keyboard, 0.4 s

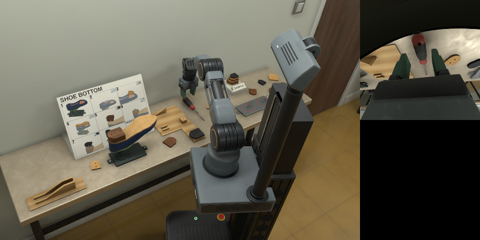R 135 1222 1587, 3 100 -4, 85 0 53, 50. Base. Camera 1293, 5 67 74, 100 -7 0

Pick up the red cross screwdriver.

> d1 f25
